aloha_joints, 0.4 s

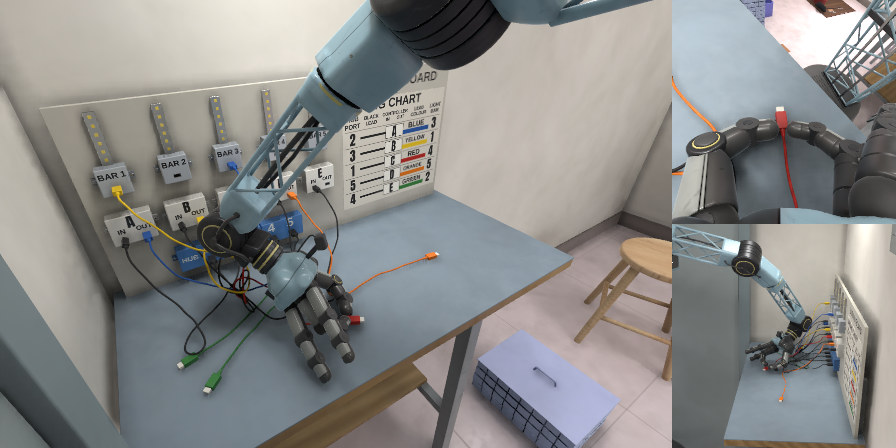R joints -18 98 35 56 124 -92 82, 585 259 21, -40 -67 -63, -90 40 14, 8, tips 0 -18 158, 30 122 160, 0 13 160, -30 119 162. Torso joints 773. Camera 146 393 505, 83 -22 -51, -27 -96 -3
[-0.306, 1.714, 0.617, 0.976, 2.161, -1.611, 1.439, 0.05, 0.000, -0.018, 0.158, 0.030, 0.122, 0.160, 0.000, 0.013, 0.160, -0.030, 0.119, 0.162, 0.773]

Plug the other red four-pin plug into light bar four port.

[-0.339, 1.613, 0.593, 1.131, 2.054, -1.588, 1.363, 0.00, 0.000, -0.013, 0.155, 0.030, 0.117, 0.164, 0.000, 0.003, 0.156, -0.030, 0.111, 0.168, 0.773]
